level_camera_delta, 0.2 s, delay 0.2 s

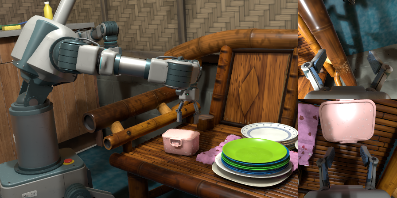R 129 463 1388, -12 97 -21, -88 -1 48, 63. L -189 297 1644, 0 100 0, -48 0 88, 96. Base. Camera 577, -2 25 97, 100 7 0

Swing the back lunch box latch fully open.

R494535490507500496500 L500500500500500500500 B500500500
